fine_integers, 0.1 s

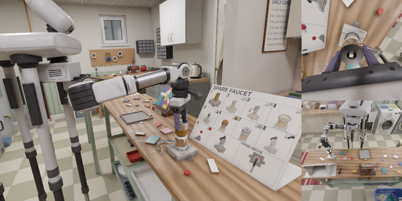R 696 -226 141, 1 0 -100, -65 -76 -1, 58. Base. Camera 497 -896 439, 11 96 -26, 99 -13 -6
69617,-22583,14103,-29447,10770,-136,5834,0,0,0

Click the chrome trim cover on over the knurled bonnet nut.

69617,-22583,13704,-29446,10771,-135,4860,-4,-3,1
